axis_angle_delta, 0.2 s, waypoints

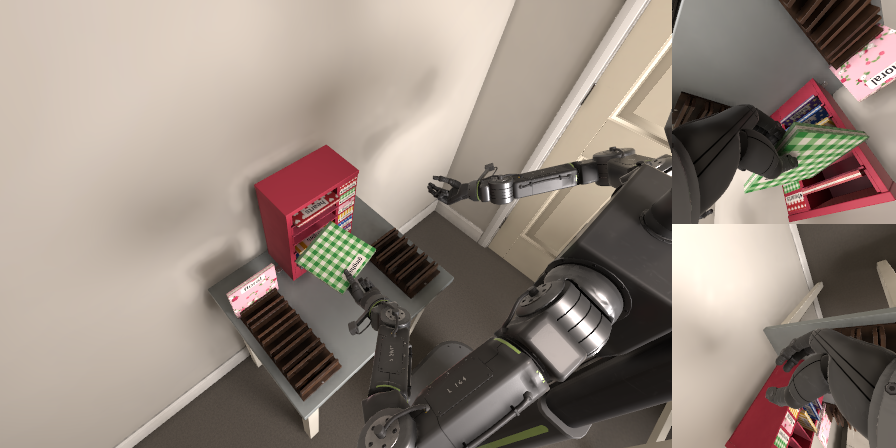R 525 -178 232, 89 42 14, 15 0 -99, 29, tips 13 18 105, 20 61 106, 5 60 105, -8 33 55, -18 32 50. L 455 265 244, 97 -16 16, -13 23 97, 6, tips 12 -28 104, 20 -45 105, 6 -47 105, -8 -34 50, -17 -32 45. Base. Camera 147 619 1076, 43 -42 -80, -67 -75 4

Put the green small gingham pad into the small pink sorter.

right position: 0.0 0.0 0.0; gripper: 3.0; thumb: 0.0 0.0 -0.1; index: 0.0 0.0 0.0; middle: 0.0 0.1 0.0; little: 0.0 0.0 0.0
left position: 2.6 -2.4 1.1; rotation: 0.38 0.13 -0.92 14.2; gripper: 0.0; thumb: 0.5 -3.1 -1.6; index: -0.4 1.7 -0.8; middle: -0.1 1.4 -0.7; ring: 0.0 0.0 0.0; little: 0.1 0.0 0.0
base: 0.0 0.1 0.0
